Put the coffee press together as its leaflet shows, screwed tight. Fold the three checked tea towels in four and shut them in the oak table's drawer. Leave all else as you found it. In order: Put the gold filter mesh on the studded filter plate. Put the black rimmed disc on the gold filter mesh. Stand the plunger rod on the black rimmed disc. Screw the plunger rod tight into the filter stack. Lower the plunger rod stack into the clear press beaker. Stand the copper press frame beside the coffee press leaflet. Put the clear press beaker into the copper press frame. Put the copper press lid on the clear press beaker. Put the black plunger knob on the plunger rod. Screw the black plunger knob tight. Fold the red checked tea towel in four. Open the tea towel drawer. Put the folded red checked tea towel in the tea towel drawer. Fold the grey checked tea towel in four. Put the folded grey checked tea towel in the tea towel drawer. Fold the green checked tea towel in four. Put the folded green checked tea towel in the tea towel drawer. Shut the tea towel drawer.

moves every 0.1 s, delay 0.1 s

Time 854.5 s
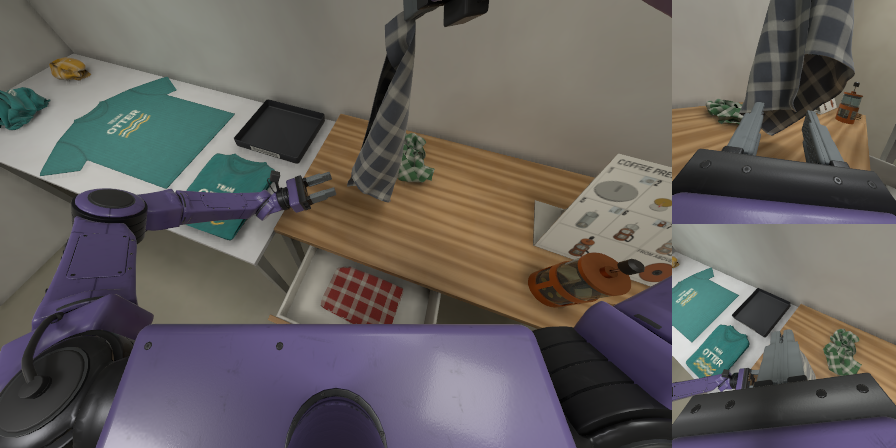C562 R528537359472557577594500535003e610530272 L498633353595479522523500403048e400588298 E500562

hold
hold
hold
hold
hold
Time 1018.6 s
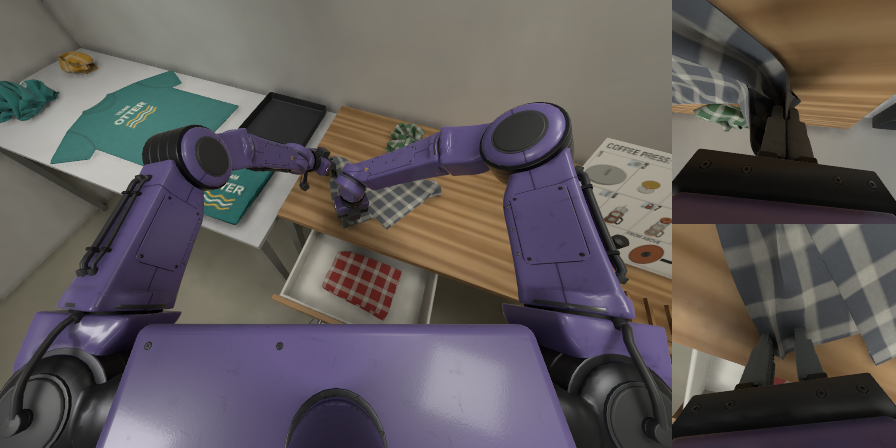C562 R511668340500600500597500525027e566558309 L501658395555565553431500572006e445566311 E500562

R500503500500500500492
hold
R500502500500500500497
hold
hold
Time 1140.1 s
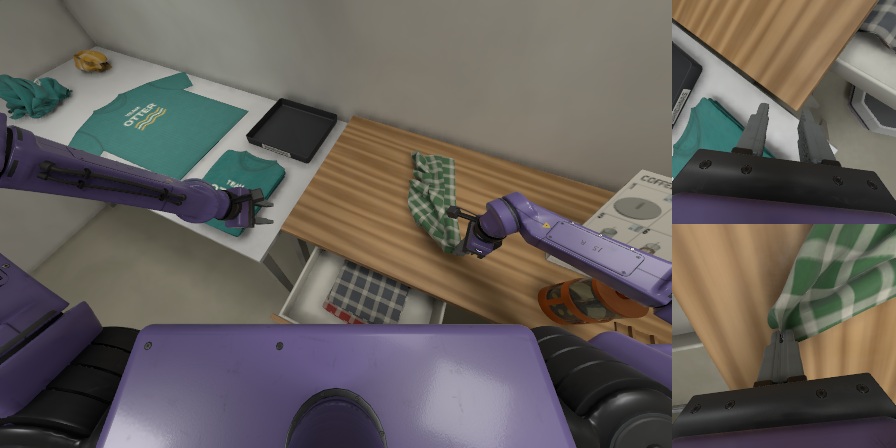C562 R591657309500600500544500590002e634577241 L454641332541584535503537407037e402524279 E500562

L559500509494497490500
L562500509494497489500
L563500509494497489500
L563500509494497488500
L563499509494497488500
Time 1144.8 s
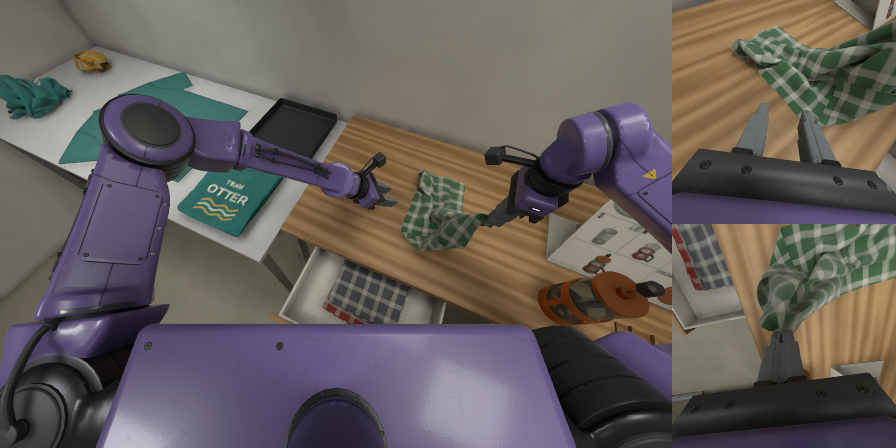C562 R586609308500600500544500590002e634573241 L541640345575562522527500404037e437555309 E500562

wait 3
R499496501
R498491502
R498483504
R497478505
R497474505
R496474505
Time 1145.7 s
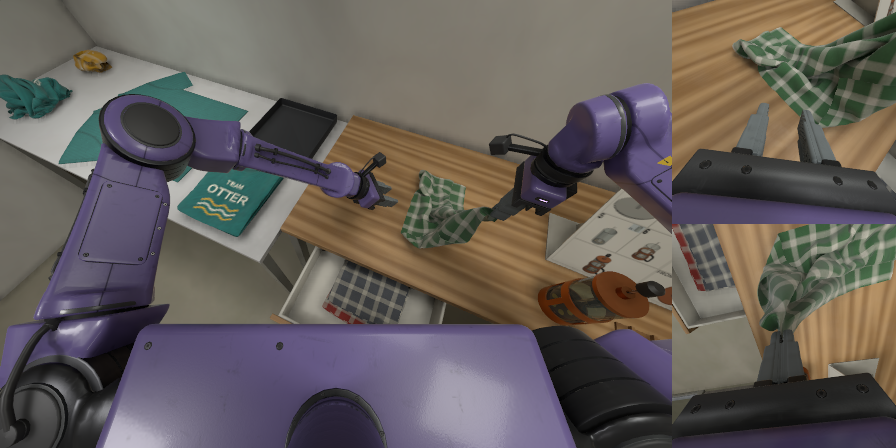C562 R586603309500600500544500590002e634571243 L541640345575562522528500404037e437555309 E500562

R497474505
R497475505500500499500
R497478505
R497483504
hold
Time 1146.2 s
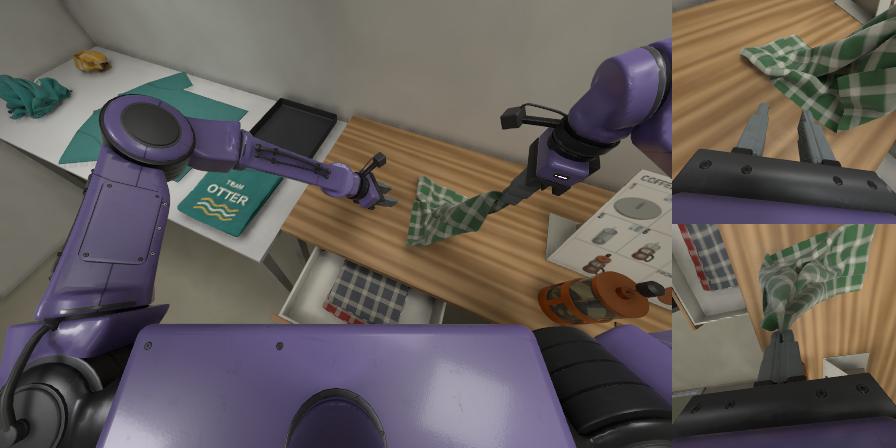C562 R584592311501600500544500590002e633564248 L541640345575562522528500404037e437555309 E500562

hold
R500500500
hold
hold
hold
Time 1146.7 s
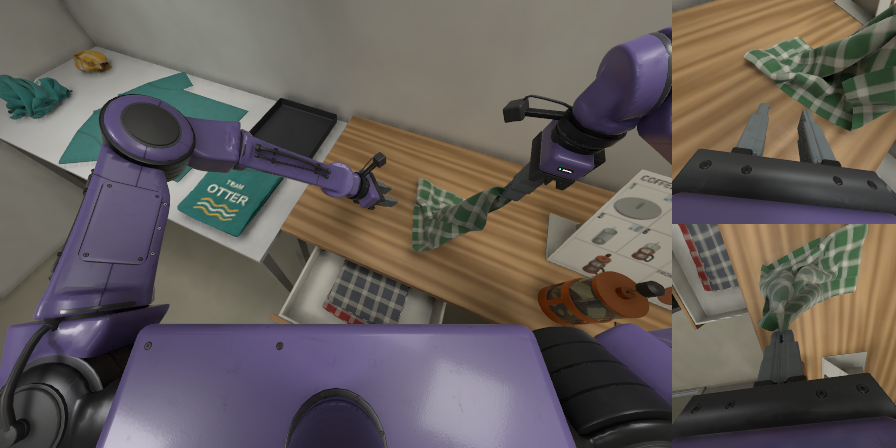C562 R584590312501600500544500590002e632562249 L541640345575562522527500404037e437555309 E500562

hold
hold
hold
hold
hold
hold
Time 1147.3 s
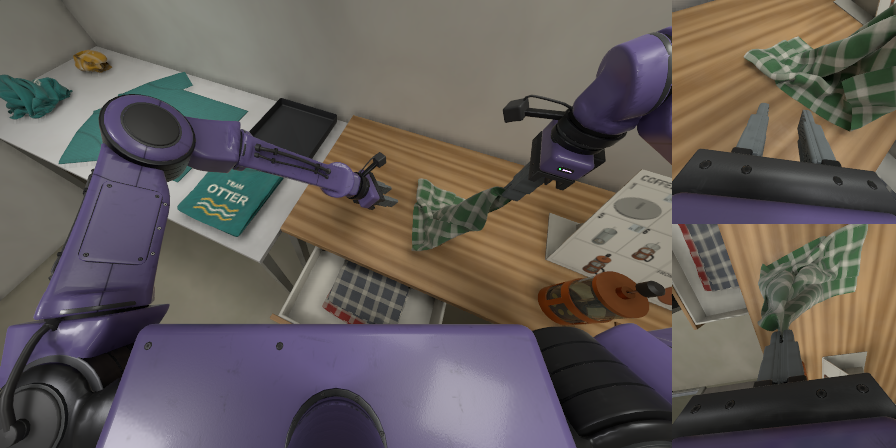C562 R584590312501600500544500590002e633562249 L541640345575562522528500404037e437555309 E500562

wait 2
R499498501499498499500
R499494502499496499500
R498487505499492497500
R496481508500488496500
R495476511500485494500
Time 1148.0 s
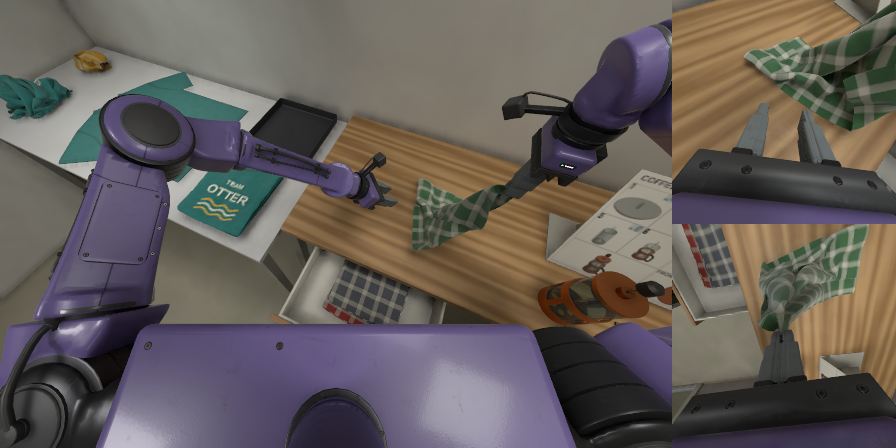C562 R584588313502600499540500592002e632560250 L541640345575562522528500404037e437555309 E500562

R494474512500483493500
R495472512499482493500
R495472512499482493500
R495472512499482493500
R495472512500482493500
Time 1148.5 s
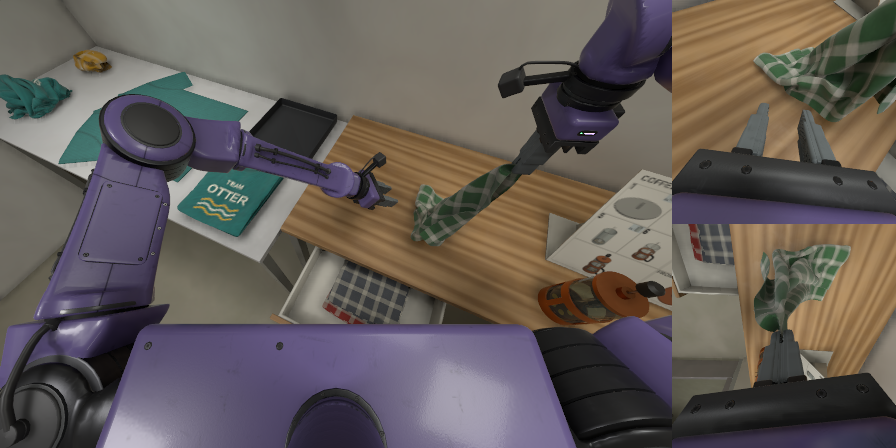C562 R582576317512599500516498599002e627548257 L542640345576562522528500404037e437555309 E500562

R495472512500482493500
R495472512500482494500
R495474512499482494500
R495476511499484494500
R496481509500487495500
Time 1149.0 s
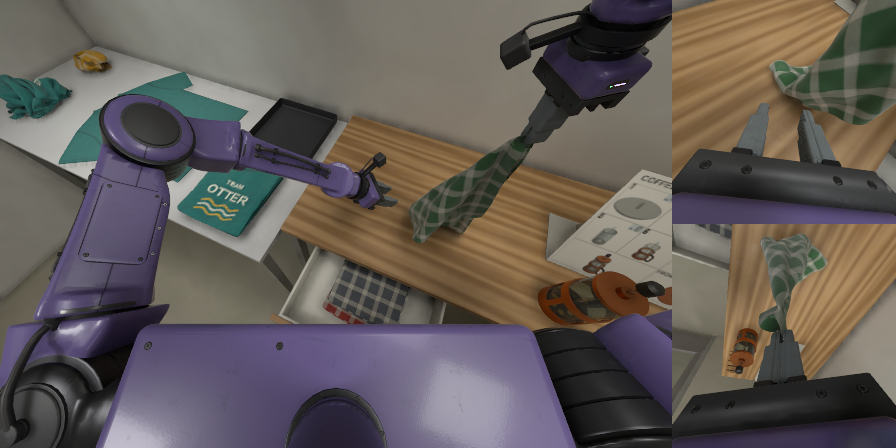C562 R580564323521598503489499599002e620535260 L542640345576562522528500404037e437555309 E500562

R497487506500491496500
R499493503
R500498501
hold
hold
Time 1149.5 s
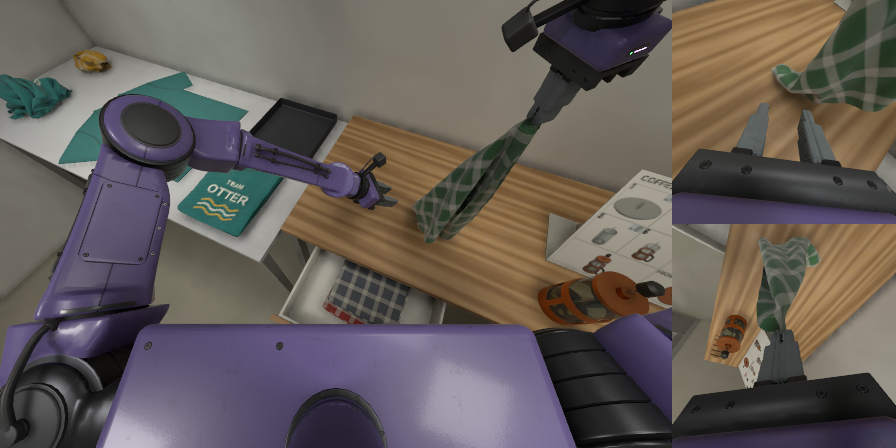C562 R579558325525597506476501597002e616530261 L542640345576562522527500404037e438555309 E500562

hold
hold
hold
hold
hold
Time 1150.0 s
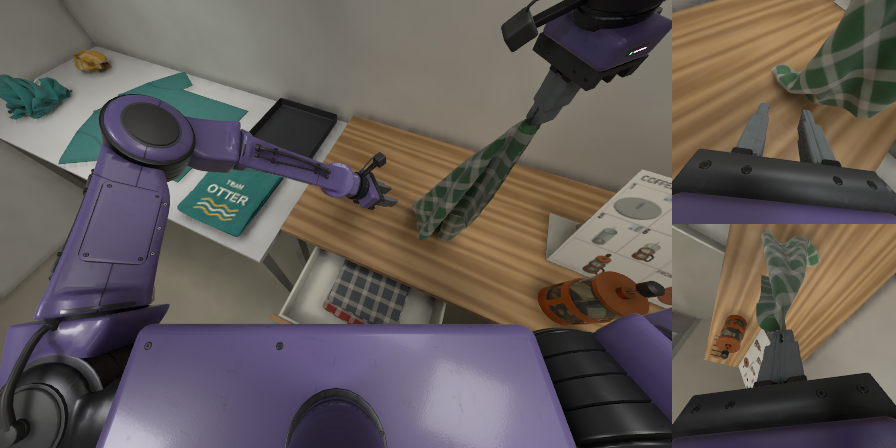C562 R579558325526597506476500597002e616530261 L541640345576562522527500404037e437555309 E500562

hold
hold
hold
hold
hold
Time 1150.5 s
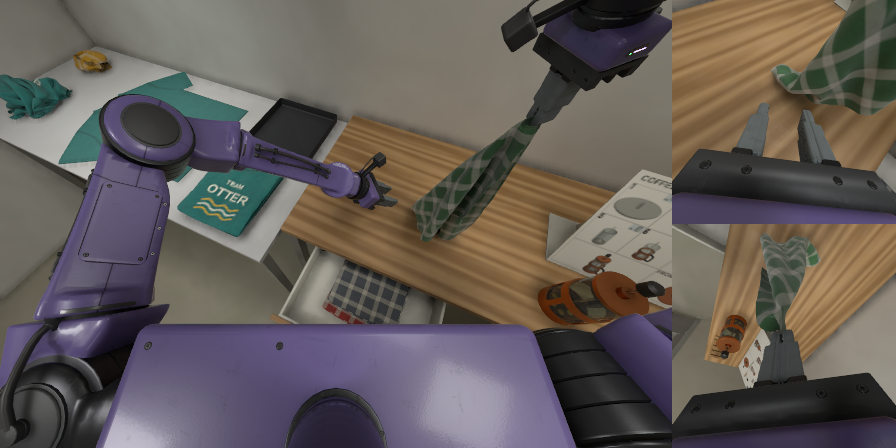C562 R579558325525597506476500597002e616530261 L541640345575562522528500404037e437555309 E500562

hold
hold
hold
hold
hold
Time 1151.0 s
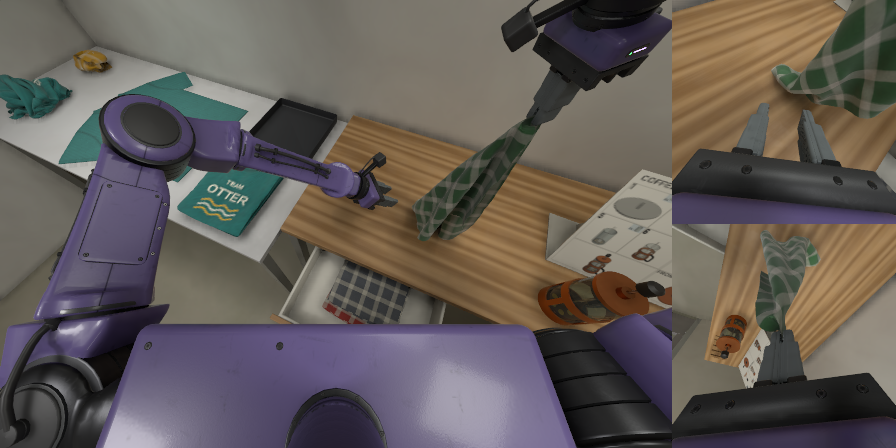C562 R579558325525597506476500597002e616530261 L541640345575562522528500404037e437555309 E500562

hold
hold
hold
hold
hold
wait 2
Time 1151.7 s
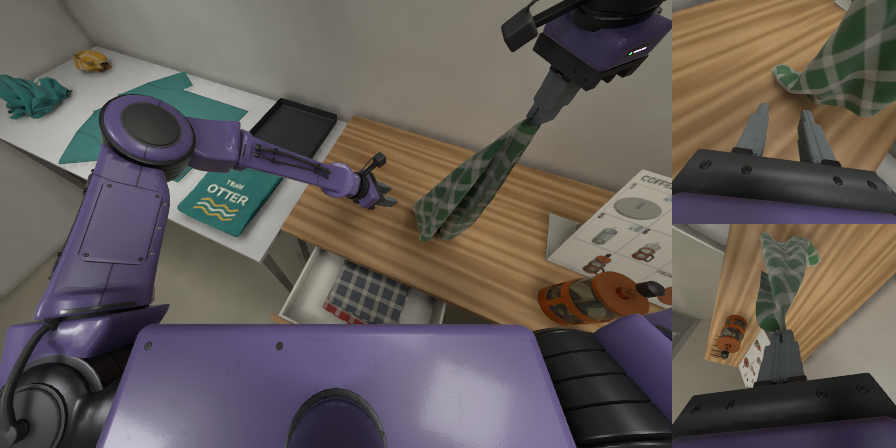C562 R579558325525597506476500597002e616530261 L541640345575562522527500404037e437555309 E500562

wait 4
R499499500500500501500
R499497500500501503500
R498494500500503505500
R498490499501505508500
R496486499501506510500
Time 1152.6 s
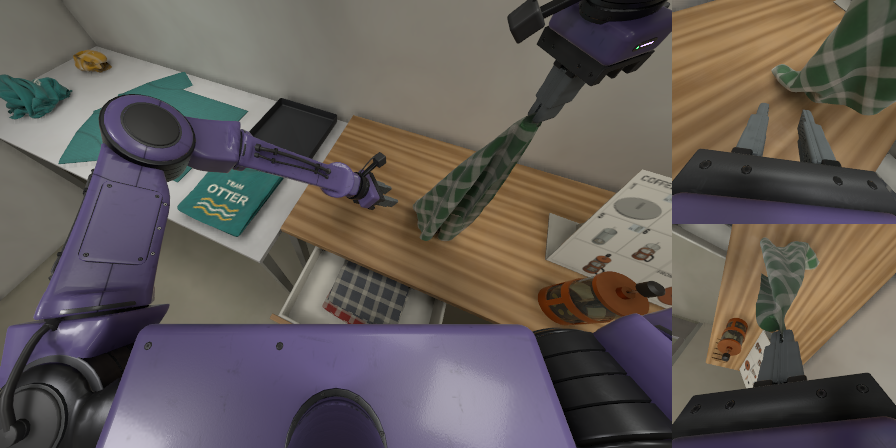C562 R578557326522597505478500598002e616530261 L541640345576562522527500404037e437555309 E500562

R495483499501508513500
R494480499501509515500
R494477499501511517500
R493475499501511518500
R493473500501512519500
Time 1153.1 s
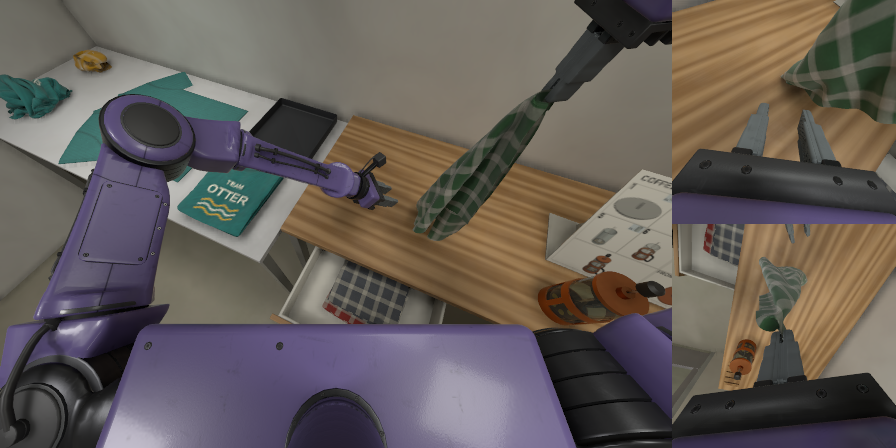C562 R576548325502600505492495600002e618531260 L541640345576562522528500404037e437555309 E500562

R493472500501512519500e504508504
R493471500501513519500
R493471500501513520500
R493471500501513520500
R493472500502512519500
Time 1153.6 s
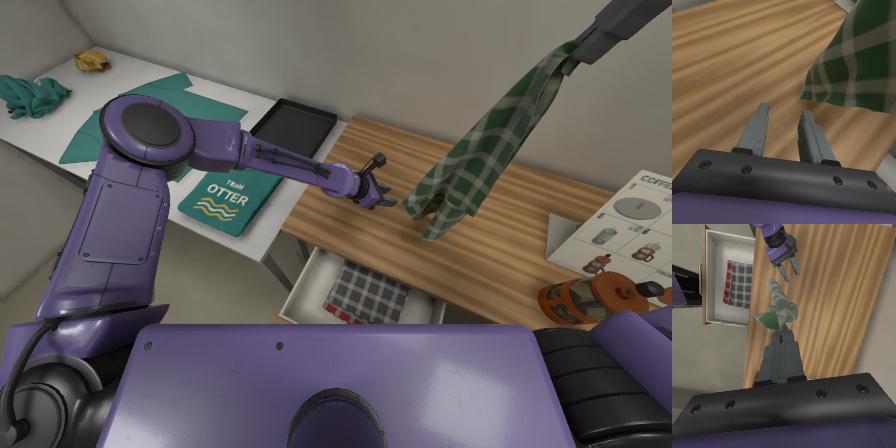C562 R573537325478597508510494599002e619534262 L541640345575562522528500404037e437555309 E500562

R493473500502511518500
R494475500501511517500
R494477501501510515500
R495481501501508513500
R496484501501507511500
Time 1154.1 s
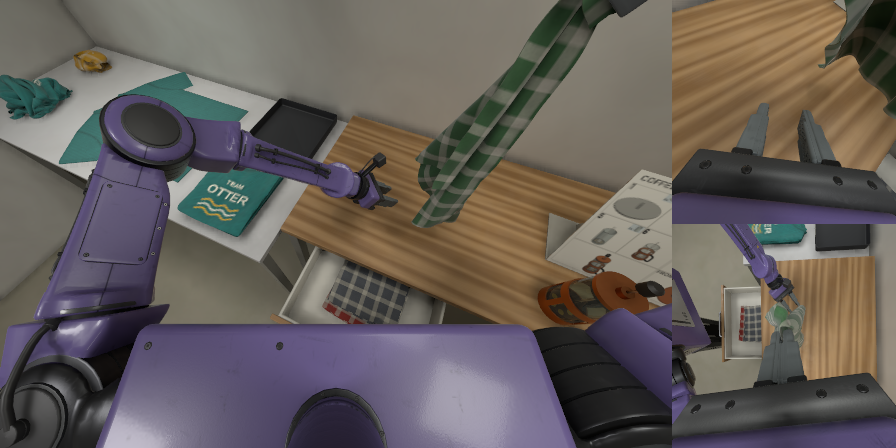C562 R570524325453587517530497595002e620537263 L541640345575562522528500404037e437555309 E500562

R497489500501505508500
R498493500500503505500
R499497500
R500499500500501501500
hold
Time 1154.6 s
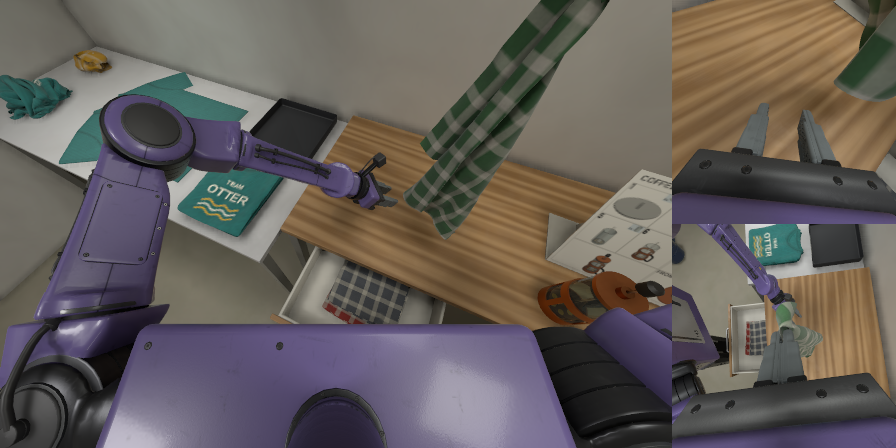C562 R569520326446582520535500594002e620538263 L541640345575562522527500404037e437555309 E500562

hold
hold
hold
hold
hold
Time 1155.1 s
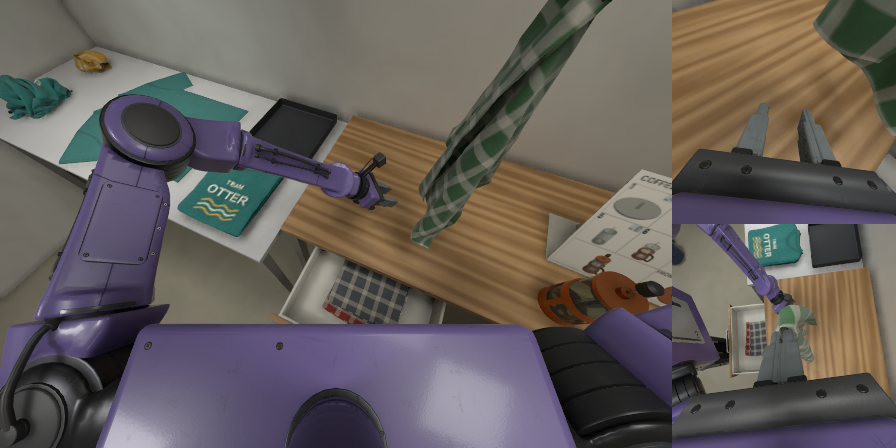C562 R569520326446582520535500593002e621538263 L541640345575562522528500404037e437555309 E500562

hold
hold
hold
hold
hold
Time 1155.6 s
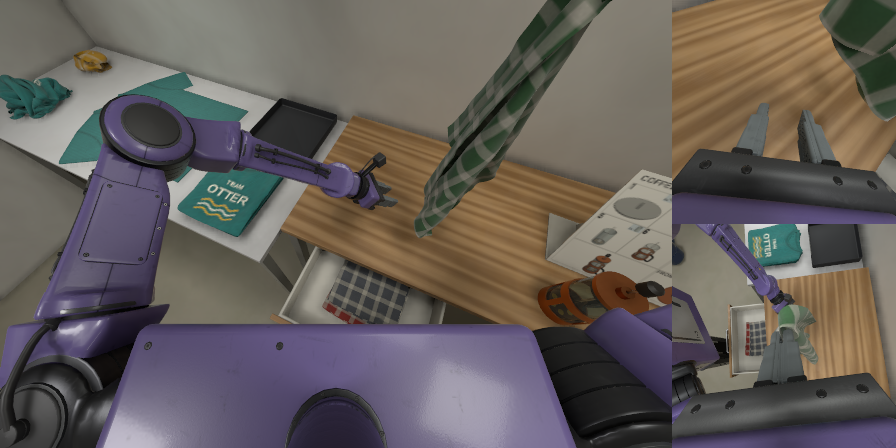C562 R570520326446582520535500593002e621538263 L541640345575562522528500404037e437555309 E500562

hold
hold
hold
hold
hold
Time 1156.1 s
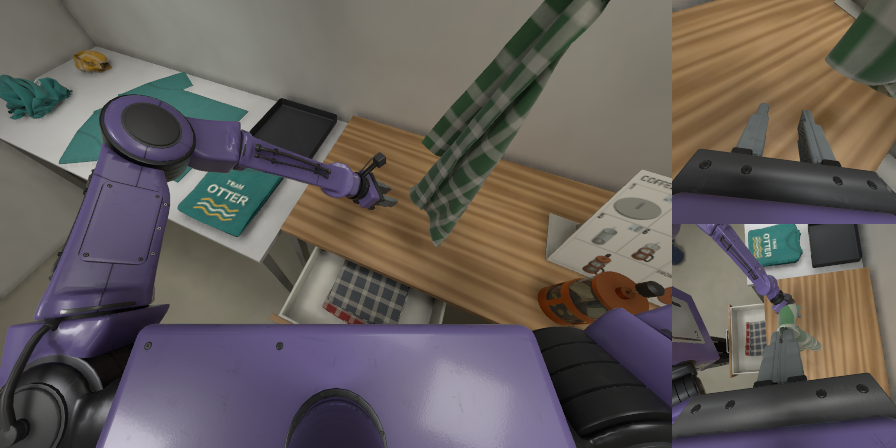C562 R570520326446582520535500593002e621538263 L541640345575562522528500404037e437555309 E500562

hold
hold
hold
hold
hold
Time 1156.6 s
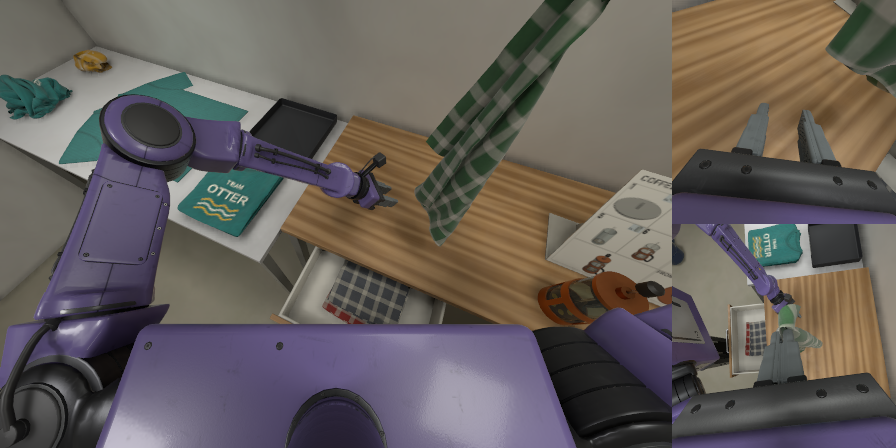C562 R570520326446582520535500593002e621538263 L541640345575562522527500404037e437555309 E500562

hold
hold
hold
hold
hold
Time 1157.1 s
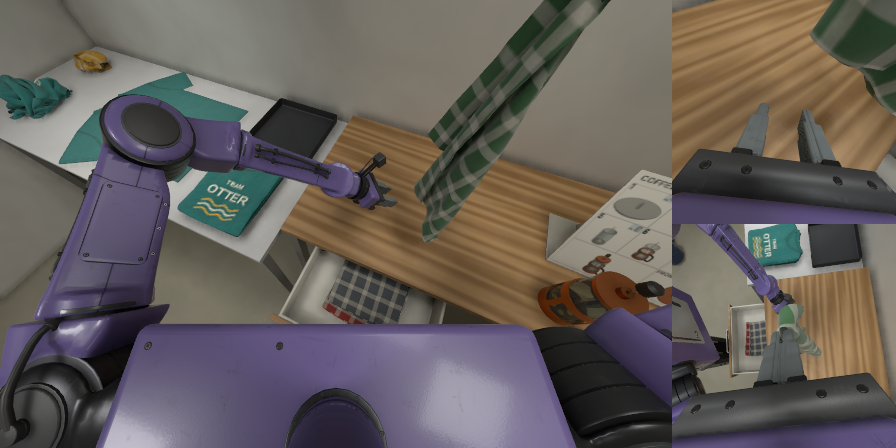C562 R570520326446582520535500593002e621538263 L541640345575562522528500404037e437555309 E500562

hold
hold
hold
hold
hold
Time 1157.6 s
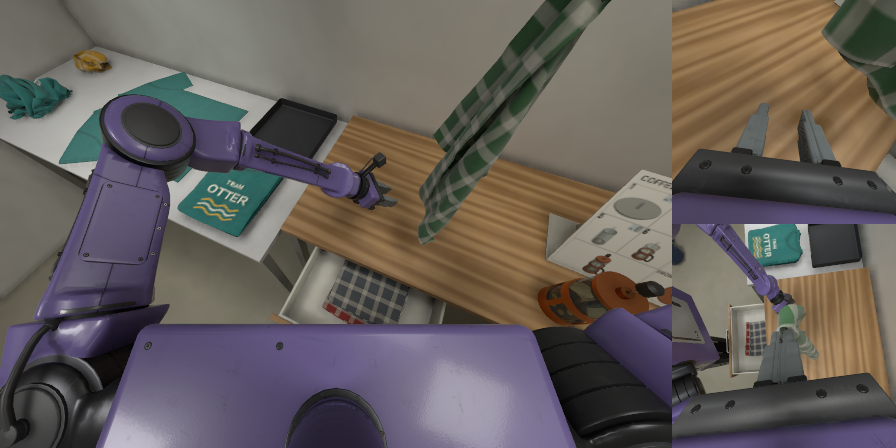C562 R570520326446582520535500593002e621538263 L541640345575562522528500404037e437555309 E500562

hold
hold
hold
hold
hold
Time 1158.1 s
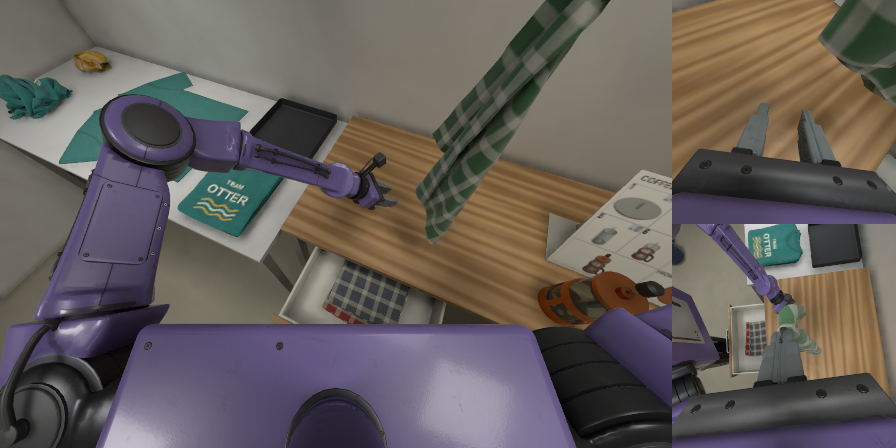C562 R570520326446582520535500593002e621538263 L541640345575562522528500404037e437555309 E500562

hold
hold
hold
hold
hold
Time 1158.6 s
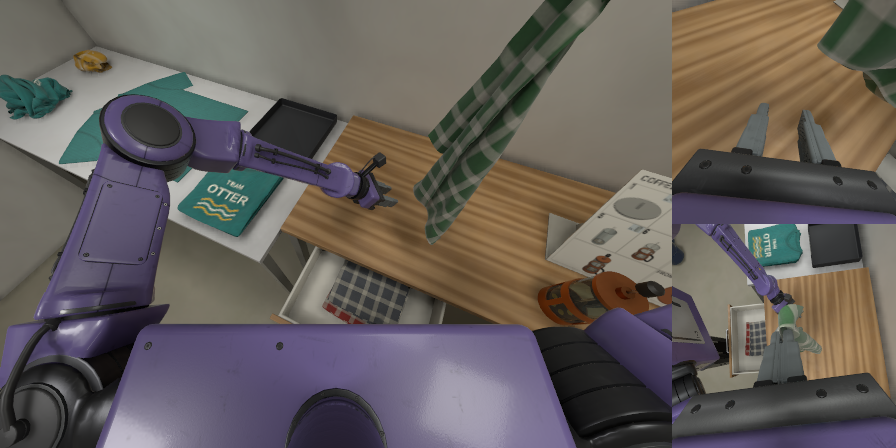C562 R570520326446582520535500593002e621538263 L541640345575562522527500404037e437555309 E500562

hold
hold
hold
hold
hold
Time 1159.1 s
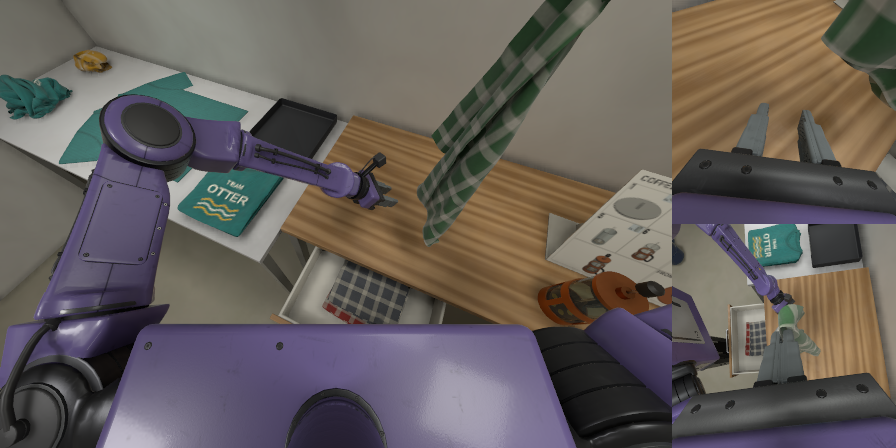C562 R570520326446582520535500593002e621538263 L541640345575562522528500404037e437555309 E500562

hold
hold
hold
hold
hold
